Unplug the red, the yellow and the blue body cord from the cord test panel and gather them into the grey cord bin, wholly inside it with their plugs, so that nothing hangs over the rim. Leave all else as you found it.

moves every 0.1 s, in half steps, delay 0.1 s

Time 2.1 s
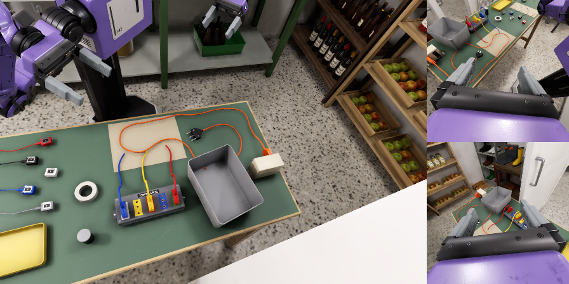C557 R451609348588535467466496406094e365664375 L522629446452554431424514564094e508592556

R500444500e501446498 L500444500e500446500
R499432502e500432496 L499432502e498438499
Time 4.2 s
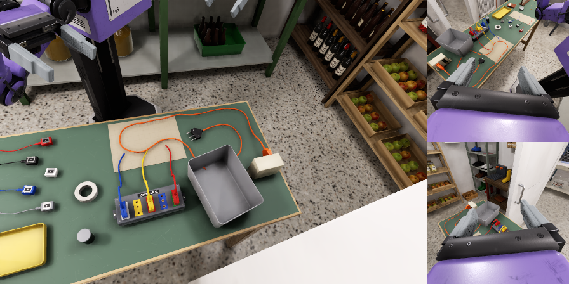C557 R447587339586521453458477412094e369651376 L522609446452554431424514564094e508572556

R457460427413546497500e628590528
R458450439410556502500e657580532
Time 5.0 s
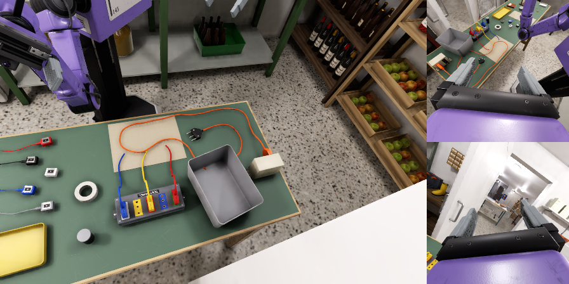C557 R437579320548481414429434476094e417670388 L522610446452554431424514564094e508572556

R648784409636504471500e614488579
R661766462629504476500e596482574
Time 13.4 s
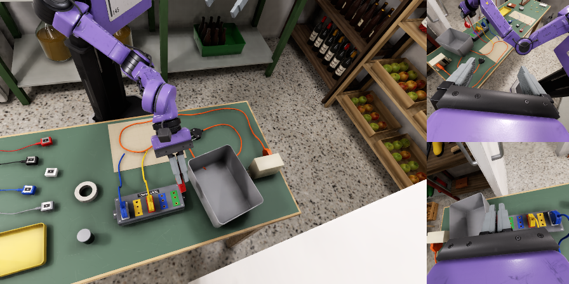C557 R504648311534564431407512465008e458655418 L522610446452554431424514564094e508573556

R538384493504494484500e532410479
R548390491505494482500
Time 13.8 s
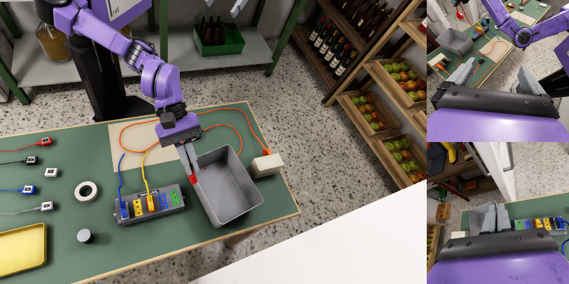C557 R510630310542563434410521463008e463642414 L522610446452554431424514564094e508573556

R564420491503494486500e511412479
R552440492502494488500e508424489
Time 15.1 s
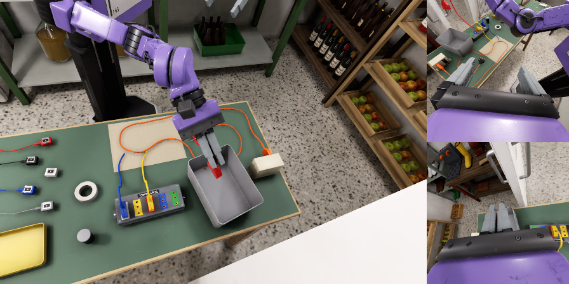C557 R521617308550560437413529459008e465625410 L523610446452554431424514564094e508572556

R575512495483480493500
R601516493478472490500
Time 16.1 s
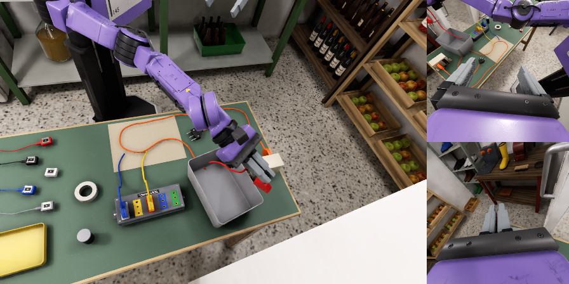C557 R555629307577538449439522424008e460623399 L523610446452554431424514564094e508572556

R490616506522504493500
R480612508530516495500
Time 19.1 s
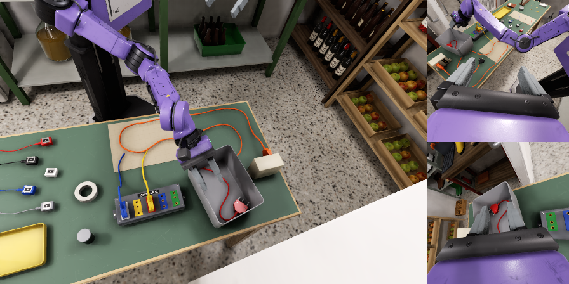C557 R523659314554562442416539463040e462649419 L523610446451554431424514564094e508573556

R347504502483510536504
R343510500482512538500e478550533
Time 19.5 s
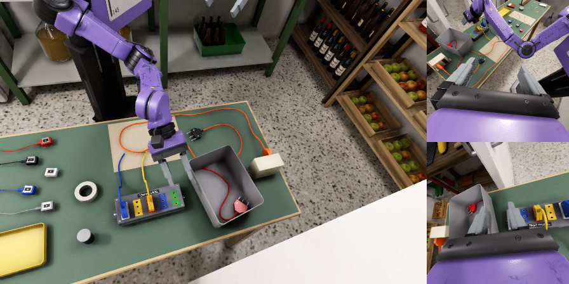C557 R500659315539564434408519465044e459656425 L523610446451554431424514564094e508573556

R376550486486510531500e451568508
R417582474490508522500e453560500
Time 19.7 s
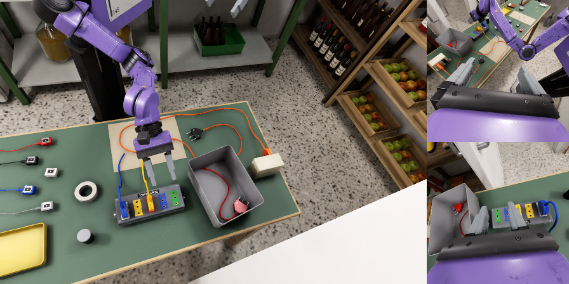C557 R489661314531564430406509467044e456661427 L523610446451554431424514564094e508573556

R458600464495504513503e461544493
R489600460e469530486
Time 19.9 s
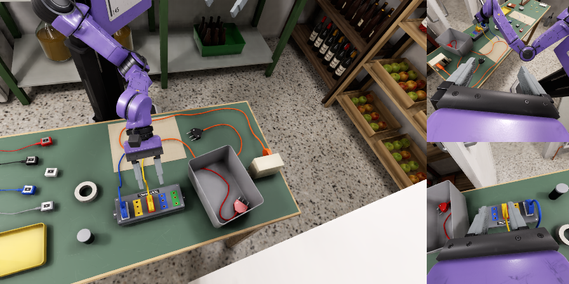C557 R482667312525564427405502469044e452666427 L522610446452554431424514564094e508573556

R503584461
R507564465
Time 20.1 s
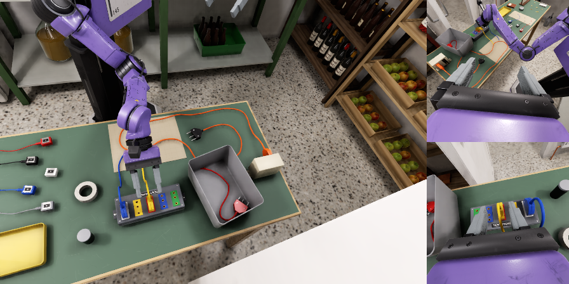C557 R482675309524564427405500469047e450669426 L523610446452554431424514564094e508573556

R507544474
hold
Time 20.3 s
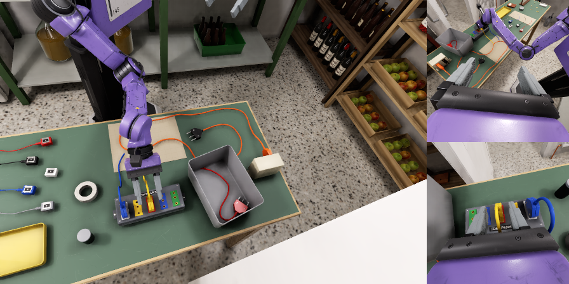C557 R482681306524564427405500469047e448670424 L523610446452554431424514564094e508572556

hold
R501502498
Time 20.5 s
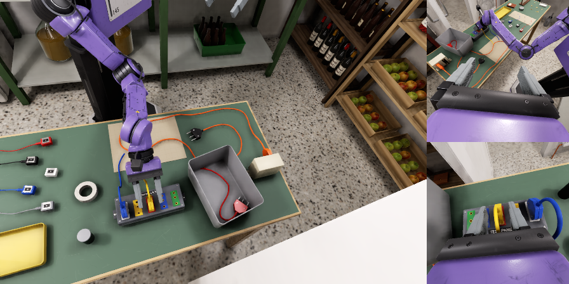C557 R483682305524564427405500469047e448670423 L522610446452554431424514564094e508572556

hold
hold
R500500500500500500460
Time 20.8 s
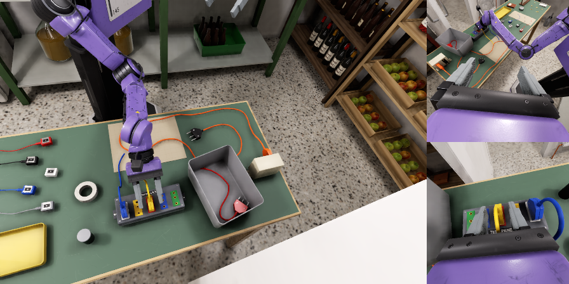C557 R483683305524564427405500469047e448670423 L523610446452554431424514564094e508572556

R500500500500500500460
R500500500500500500468
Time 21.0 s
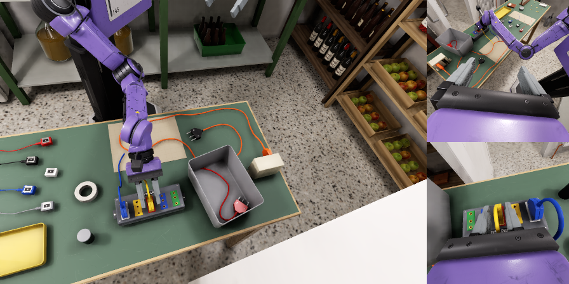C557 R483683305524564427405500469018e448670423 L522610446452554431424514564094e508572556

hold
R502496501
R501488503
R500480504
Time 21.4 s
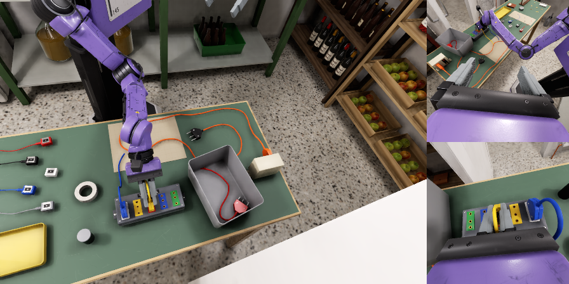C557 R482683305524564427405500469014e448670423 L522610446452554431424514564094e508572556

R499472506
R499464511
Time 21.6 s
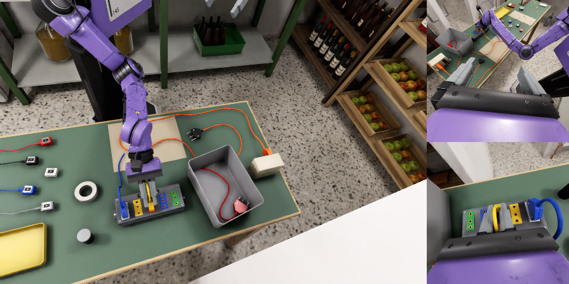C557 R482683305524564427405500469014e448670423 L523610445452554431424514564094e508572556

R498456512
R499444515
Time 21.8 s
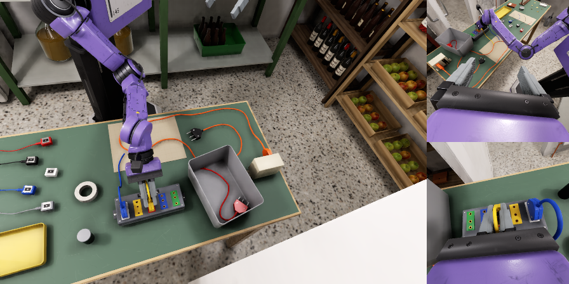C557 R482683305523565428405500469014e448670423 L523610445451554431424514564094e508573556

R499432515
R500430516e513486493
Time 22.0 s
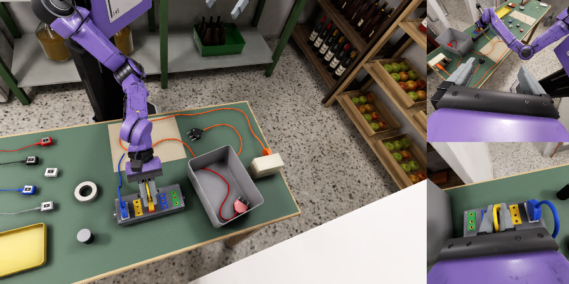C557 R482679305523565427405500469014e449669423 L523610444451554431424513564094e508572556

R506422506502498496500e517478482
R515400497504496493500e524464472
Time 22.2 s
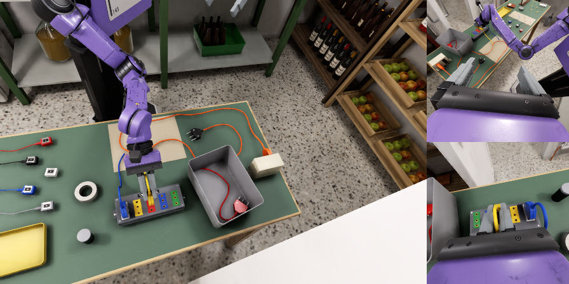C557 R482673307524563427405500469014e450668423 L522609447452554431424514564094e508572556

R522376496505494487500e533448463
R536362501504494484500e538434459
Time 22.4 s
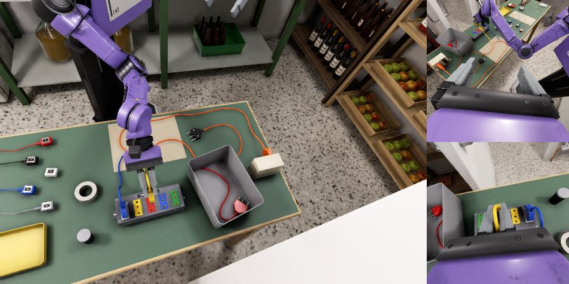C557 R483667307525564427405502468014e451666421 L523610446452554431424514564094e508573556

R553360503505492482500e538426459
R576372502506492480500e535422460
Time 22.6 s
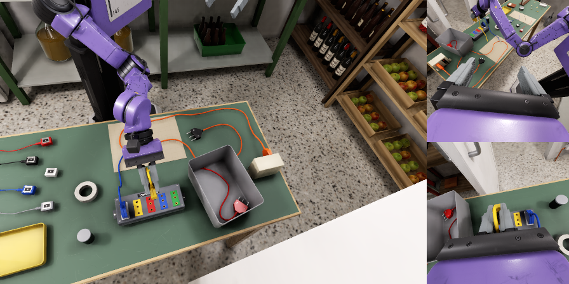C557 R485656307529564429406506467014e454661418 L523610445451554431424514564094e508573556

R597388497506490480500e538410468
R614404495506492480500e537404477
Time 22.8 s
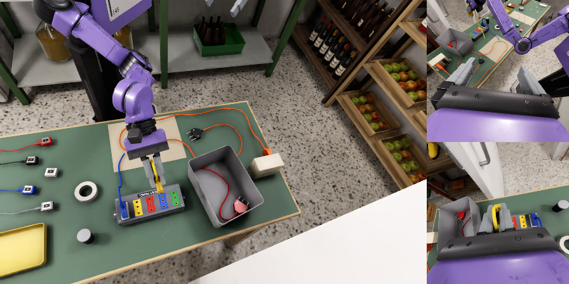C557 R490646307534563430407511465014e457655415 L522609446452554431424514564094e508573556

R622418497506490480500e534404484
R614432500504492484500e526412489
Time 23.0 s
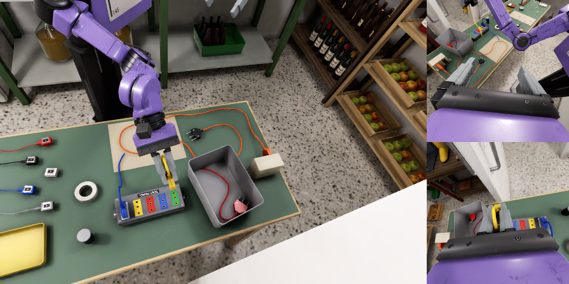C557 R498638306539563432408517463014e460648413 L522610446452554431424514564094e508573556

R595448501503494486500e519426494
R565466501501496489500
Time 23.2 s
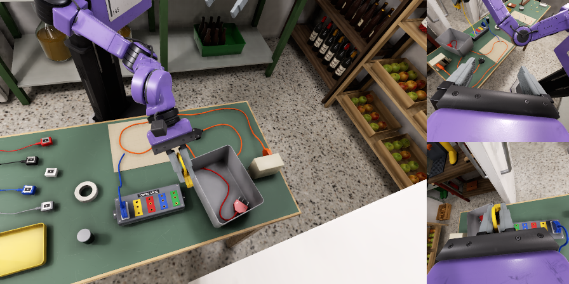C557 R508632306543562434410522462014e463640411 L523610446452554431424514564094e508573556

hold
R515492501
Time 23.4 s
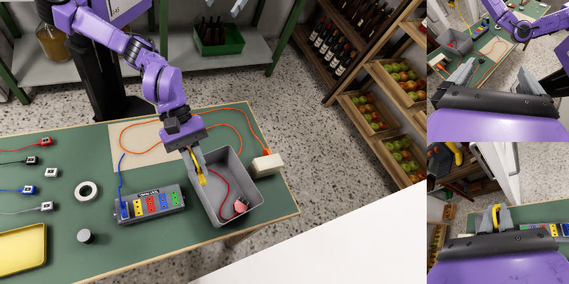C557 R514628306546561435411525461014e464635411 L523610446452554431424514564094e508572556

R504498500
hold
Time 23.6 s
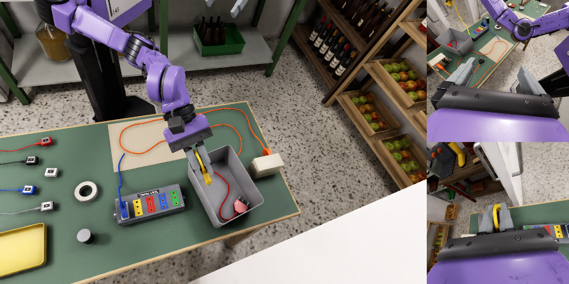C557 R516628306547560435412526460014e464634411 L523610446452554431424514564094e508572556

hold
hold
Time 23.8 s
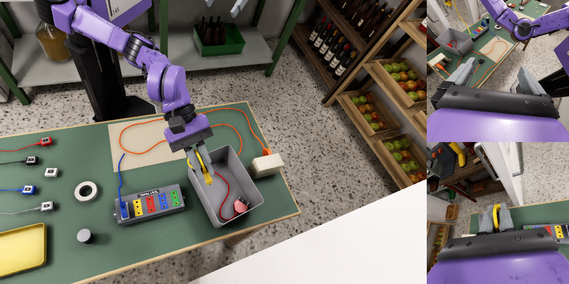C557 R516627306547560435412526460014e464634411 L522610446452554431424514564094e508572556

hold
hold
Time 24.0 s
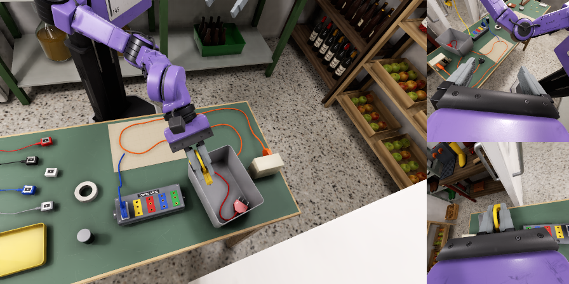C557 R516627306547560435412526460014e464634411 L523610446452554431424514564094e508572556

hold
hold
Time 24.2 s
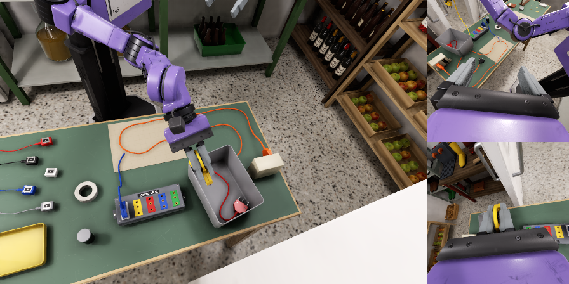C557 R516627306547560435412526460014e464634411 L523610446452554431424514564094e508572556

hold
hold
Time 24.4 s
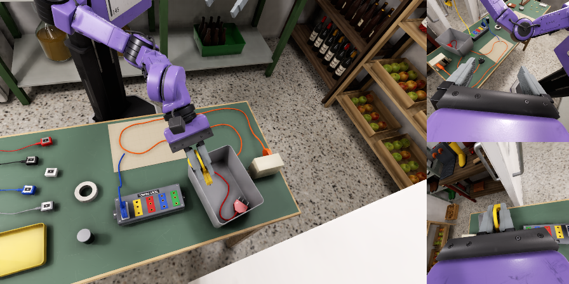C557 R516627306547560435412526460014e464634411 L523610446452554431424514564094e508572556

hold
hold
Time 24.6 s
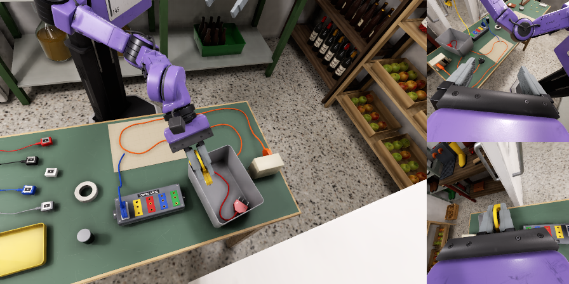C557 R516627306547560435412526460014e464634411 L523610446452554431424514564094e508572556

hold
hold
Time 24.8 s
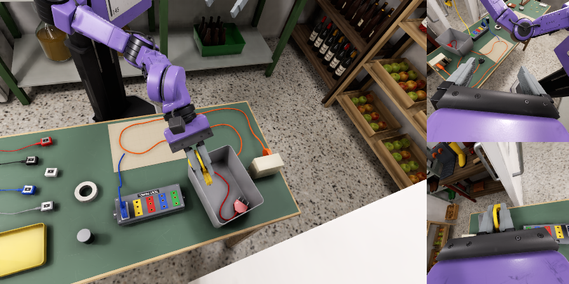C557 R516628306547560435412526460014e464634411 L523610446452554431424514564094e508572556

R524500502501498498500
R554502501503496495500e502476496
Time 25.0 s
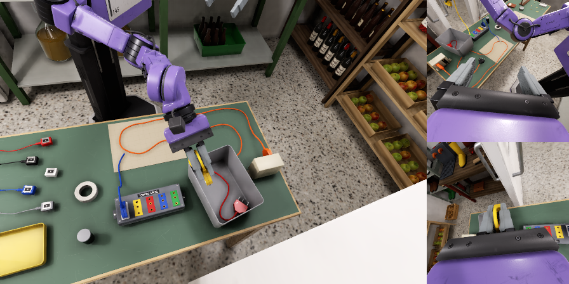C557 R516628306547560435412526460014e464634411 L523610446452554431424514564094e508572556

R596504504503492490500e503456490
R626510506506488485500
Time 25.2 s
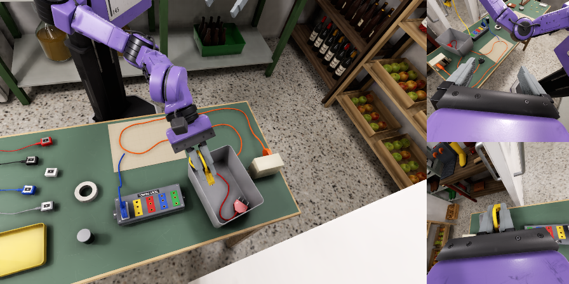C557 R519628306548560436412527460014e464633410 L522610446452554431424514564094e508572556

R640526509507486483500e493442467
R637548512509488480500e487454457
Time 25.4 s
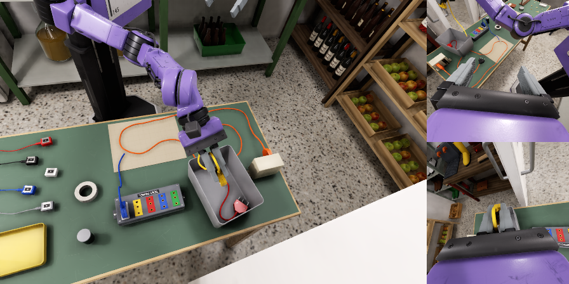C557 R528628306551560438414530458014e464629409 L522610446452554431424514564094e508572556

R608582515510490481500e487484468
R573614516512494482500e490520488
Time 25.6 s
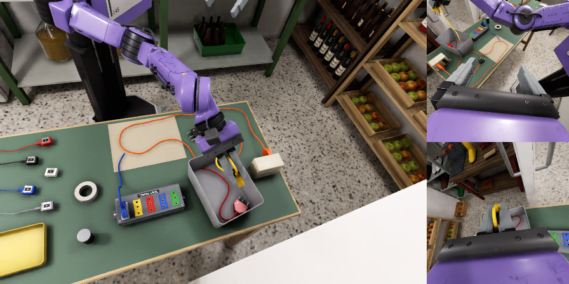C557 R539631307556559441417534456014e463624405 L523610446452554431424514564094e508573556

R541640517513498484500e496550503
R520652518514500487500e497564510
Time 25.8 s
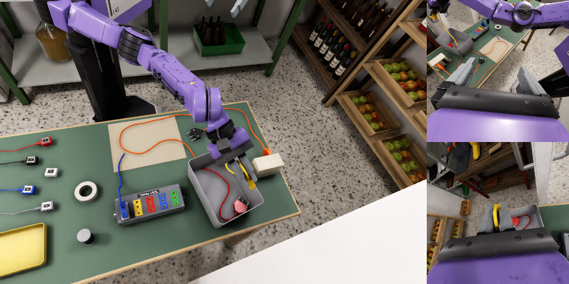C557 R546639308560558444420540455014e462624403 L522610446452554431424514564094e508572556

R511656517513502489500e494566511
R508654515513502489500e488562501
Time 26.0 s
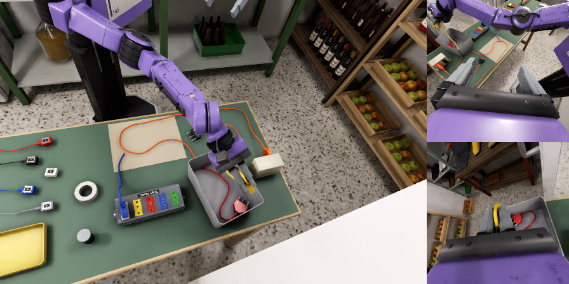C557 R548650309562557447422544457014e462629404 L523610446452554431424514564094e508573556

R506642514512502490500
R505622512511502492500
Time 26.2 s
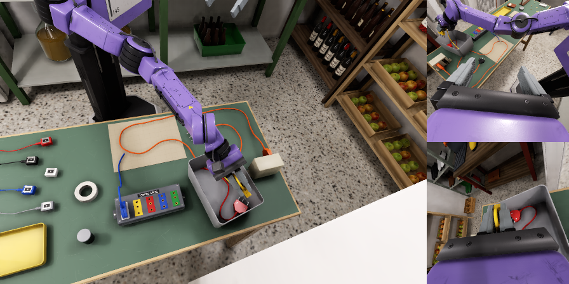C557 R549663311564557448423548459014e461634405 L523610446452554431424514564094e508572556

R504596509508502493500
R502572508507500495522
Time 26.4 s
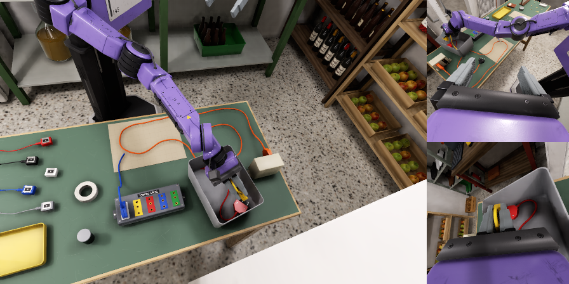C557 R550673311565557450424551460014e460637404 L523610446452554431424514564094e508572556

R502544505505500496500
R501524503
